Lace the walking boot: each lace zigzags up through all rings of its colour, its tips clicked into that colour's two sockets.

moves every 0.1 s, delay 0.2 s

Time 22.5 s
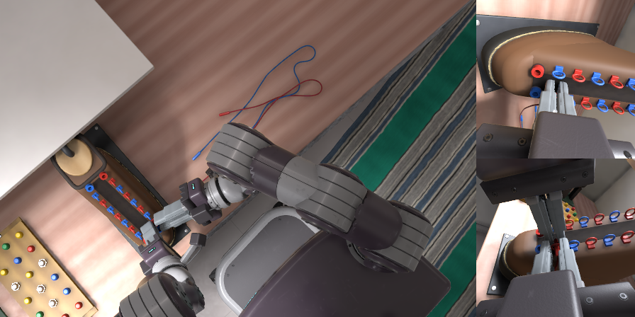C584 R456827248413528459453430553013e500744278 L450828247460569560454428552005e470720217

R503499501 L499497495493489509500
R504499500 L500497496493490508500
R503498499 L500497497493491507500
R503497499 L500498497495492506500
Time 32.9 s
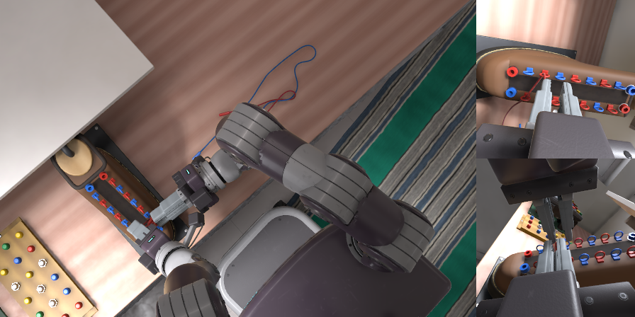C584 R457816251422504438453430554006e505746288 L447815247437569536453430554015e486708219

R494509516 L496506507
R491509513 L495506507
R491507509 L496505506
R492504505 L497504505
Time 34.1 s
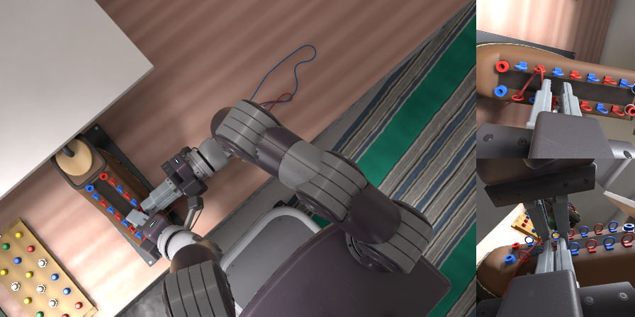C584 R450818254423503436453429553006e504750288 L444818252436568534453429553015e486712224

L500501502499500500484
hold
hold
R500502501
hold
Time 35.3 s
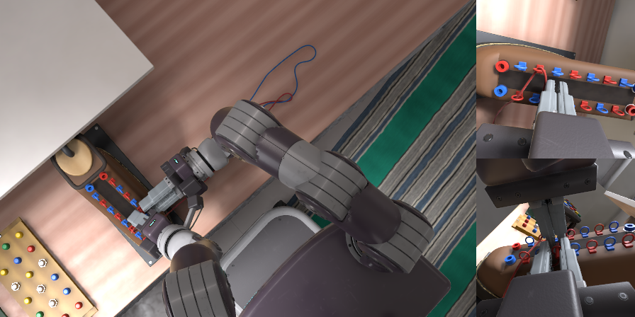C584 R450818254423503436453430553016e504750288 L444818252436569534453430553005e486712224

R505496499 L497498495497494504500
R506495498 L496496492496494505500
R503494496500501499500 L495496492497496503500
R499494495502503498500 L495496493500500500500
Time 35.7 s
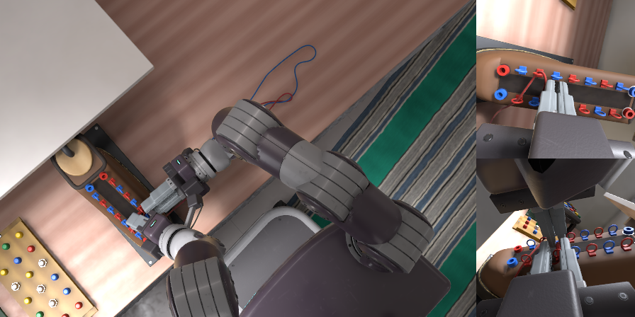C584 R451816253423503436453430553016e504748288 L443817250431567528453429552005e487712225

R495495494503505496500 L494496494504505496500
R492495493505507494500 L493496495507510492500
R491496493505508494500 L494496495508512490500
R490497494504507495500 L496497496508511491500
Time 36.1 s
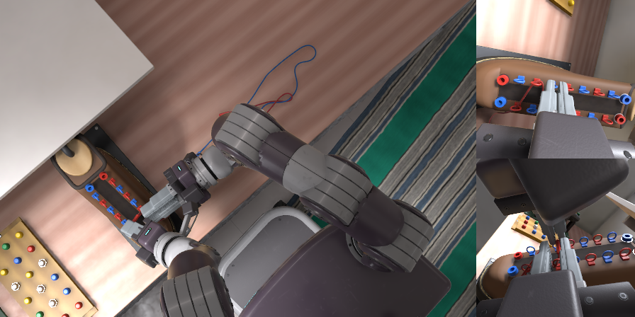C584 R451813250420509441453430554016e504743284 L441814246433567532453429552005e485709221

R490499495503504497500 L498498499505508494500
R490501496 L499500502502504497500
R492502498
R496502500
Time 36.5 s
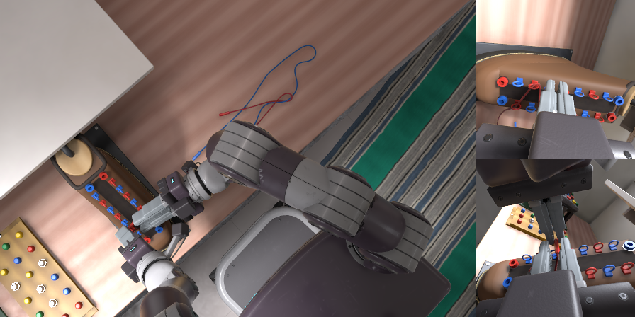C584 R446812246416517449453429553016e502735276 L439812244446570547453429552005e478705209

R499502501
hold
hold
R500501502500501500484
hold
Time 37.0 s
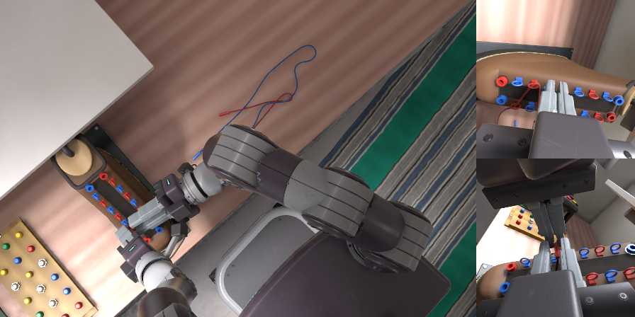C584 R445812246416517448453430553016e501735275 L439812244446570547453429552005e478705209

hold
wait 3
L500502502500500500510
hold
R500502501
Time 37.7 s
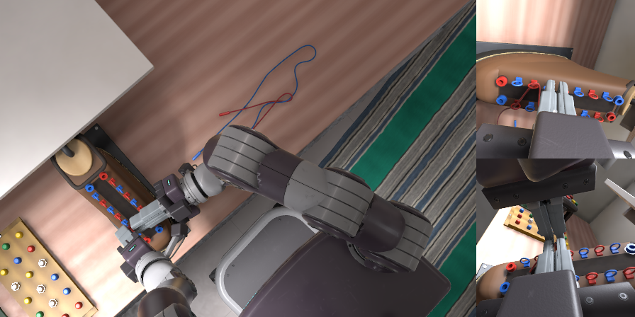C584 R445812246416517449453429553006e501735275 L439812244446570547453429552005e478706209

hold
R499501502500501499500 L500501502500501499500
R499501504501503497500 L498501503501503498500
R498501505504506495500 L496501503504506496500
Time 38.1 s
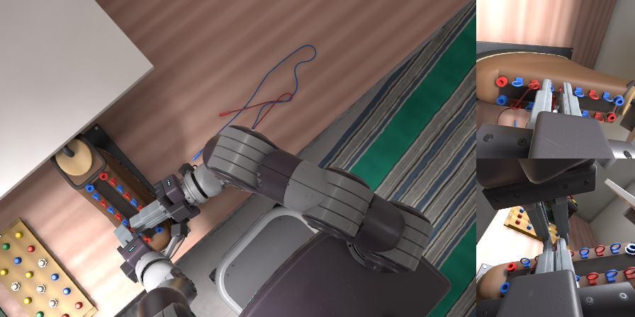C584 R445812246416517449453429553006e501735275 L439813244447570547453429552015e477706209

R497500507506509493500 L494501504506508494500
R497501508507511492500 L493500505507510493500
R497501509507511491500 L492500506507510492500
R497501510506510492500 L492501506506509493500
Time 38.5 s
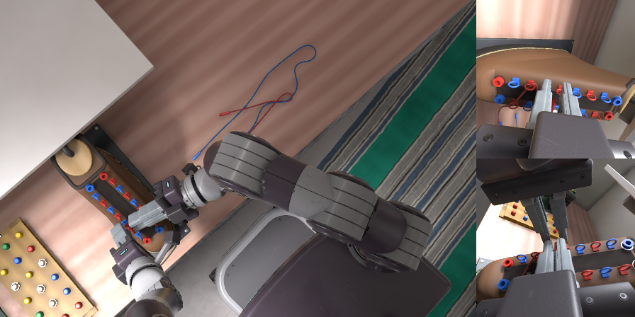C584 R444812248412529462453430554006e502728270 L436812245458570558453429552015e471706204

R497501510505508494500 L492501505504507495500
R496503508503505496500 L494503507502505497500
R494506506 L497507509
R492507504500500500500 L499508509
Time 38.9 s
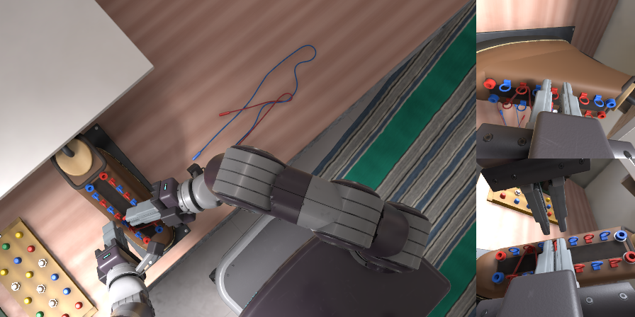C584 R443812251412540475453430554006e503722266 L433812246470569566453429552015e464707201

R492505501499498502500 L500506508500500500500
R493502498498497503500 L500504506
R494502497498497503500 L500503504
R495502498498497502500 L500503503
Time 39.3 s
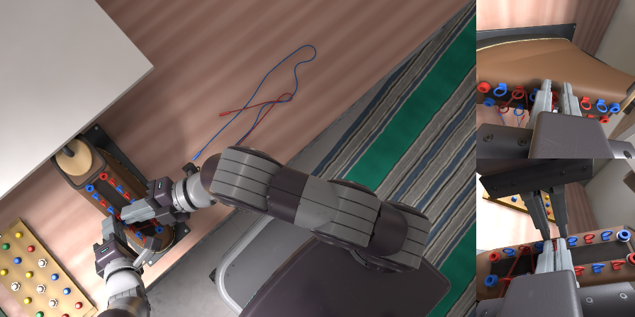C584 R440813251412538473453430554006e502725266 L433814249471569567453429552015e463709203

R498501500
hold
hold
hold
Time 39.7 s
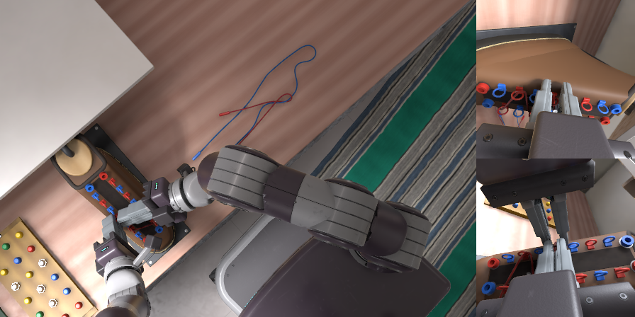C584 R438813250412536470453430554006e501726267 L433815249471569567453429552015e463709203

L500501502500500500485
hold
hold
hold
hold
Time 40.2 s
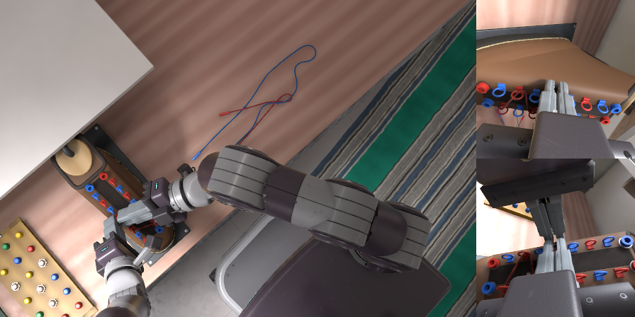C584 R438813250412536470453430554006e501726266 L433815249471569567453429552005e463709203

hold
R500502501500500500510
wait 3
R501500502 L498502500
R503498501 L495502498
R505496499 L493502495
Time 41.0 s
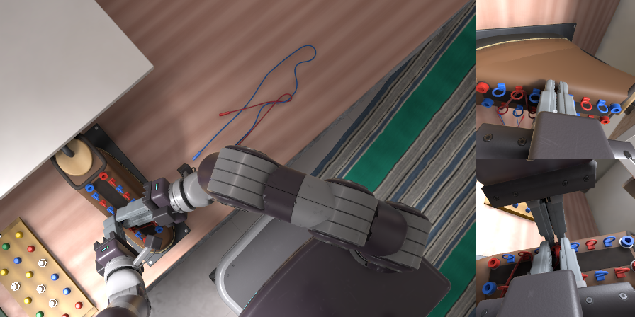C584 R438813249412536470453430554016e501726266 L433815249471569567453429552005e463709203

R505494497 L491501493
R504493495499499501500 L493498492499500501500
R501493494498497502500 L497494493498499501500
R498494494497495503500 L501491494498498501500
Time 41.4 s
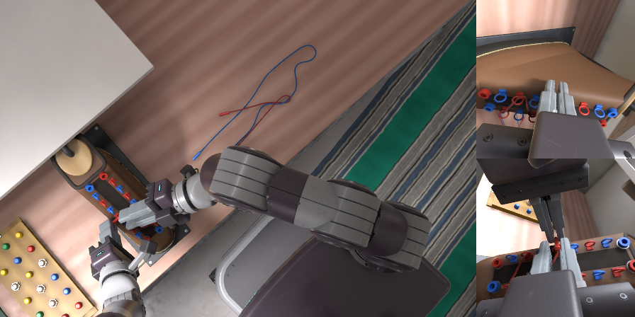C584 R440811249412536470453430554016e502724266 L430815247471568567453429552005e461709201

R494495495496495504500 L503490496499498502500
R492498495497496504500 L503493497
R490502496 L502497500
R491504497
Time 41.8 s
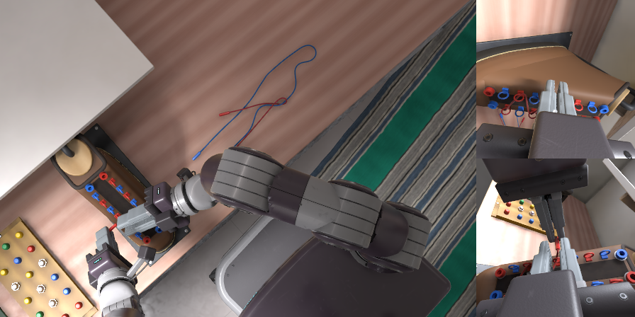C584 R439808245412530463453430554016e502724266 L430810243468569565454429553005e464705198

hold
hold
hold
hold
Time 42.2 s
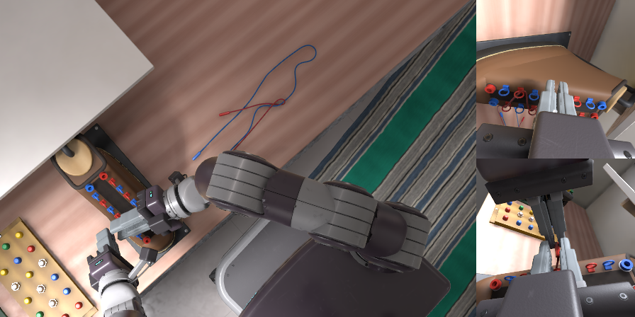C584 R436808243412529462453430554016e501726265 L430810242468569565454429553005e465704198

R500501502500500500484
hold
hold
hold
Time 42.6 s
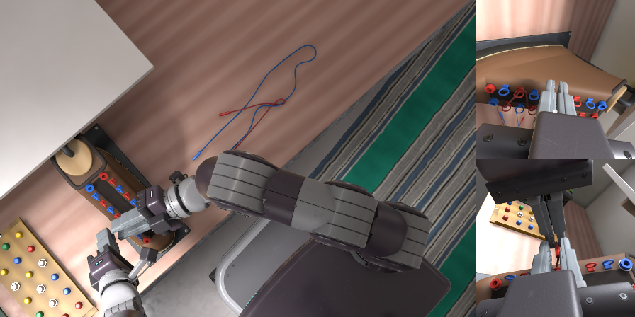C584 R436808243412529462454430554013e501726265 L430810243468569565454429553005e465704198

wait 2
L500502502499499500510
hold
L500501502500500500500
L500501502
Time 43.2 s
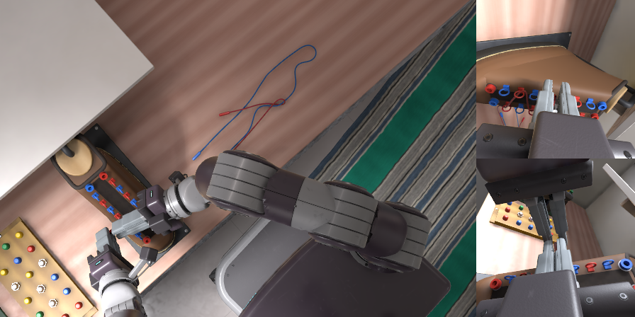C584 R437808243412529462454430554006e501726265 L430810243467570564453429553015e465704198

R502501504499499501500 L501501504499499501500
R507500507497497502500 L504499506497496503500
R513499513495494504500 L510497511495493506500
R520498519494490507500 L515495516492489509500
